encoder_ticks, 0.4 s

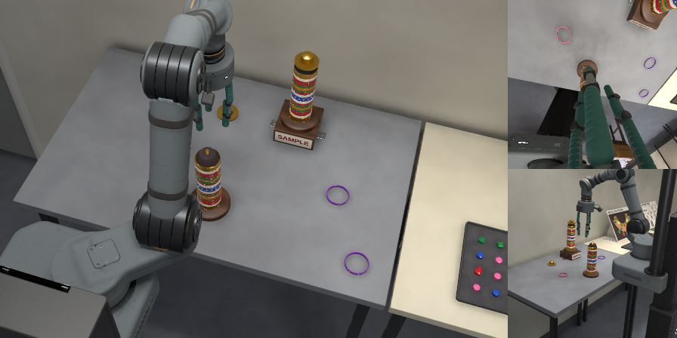R joints 45 -51 15 100 -21 75 -75, 506 -76 261, 1 1 -100, 86 -51 0, 52. Torso joints 782. Base. Camera -396 -417 1388, 57 15 -81, 29 -96 3
2565,1466,2224,3191,1814,2901,1196,52,782,0,0,2048

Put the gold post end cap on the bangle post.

2509,1527,2421,2999,1817,2884,1198,52,782,0,0,2048
